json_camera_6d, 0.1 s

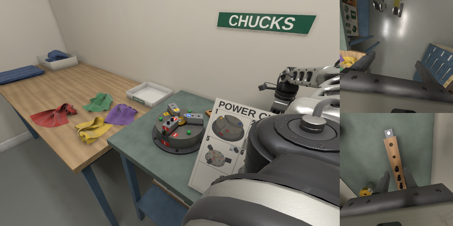R 448 35 687, 0 81 58, 60 -46 65, 37. L -366 68 -7, 0 81 58, -61 46 -65, 110. Base. Head -53 36. Camera 1359, 0 -81 -58
{"right": {"position": [0.448, 0.035, 0.687], "rotation": [-0.800, -0.350, 0.487, 0.600, -0.464, 0.652], "gripper": 0.037}, "left": {"position": [-0.366, 0.068, -0.007], "rotation": [0.796, 0.352, -0.493, -0.606, 0.464, -0.647], "gripper": 0.110}, "base": [0.000, 0.000, 0.000], "head": [-0.919, 0.621]}

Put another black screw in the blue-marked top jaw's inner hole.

{"right": {"position": [0.449, 0.040, 0.690], "rotation": [-0.800, -0.350, 0.488, 0.600, -0.464, 0.651], "gripper": 0.025}, "left": {"position": [-0.366, 0.068, -0.007], "rotation": [0.796, 0.352, -0.493, -0.606, 0.464, -0.647], "gripper": 0.110}, "base": [0.000, 0.000, 0.000], "head": [-0.918, 0.620]}
